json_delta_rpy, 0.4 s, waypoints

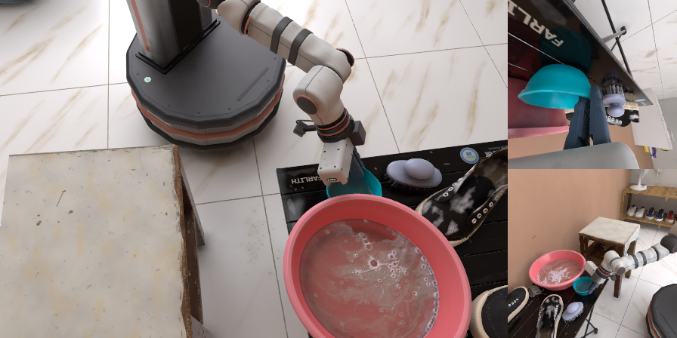R 581 -194 473, 59 6 -80, -33 93 -17, 5. Camera 602 -609 1183, -24 36 -90, 81 59 3

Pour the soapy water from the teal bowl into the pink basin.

{"arm": {"position": {"x": -9.2, "y": 9.4, "z": 6.2}, "grip": 0.00}}
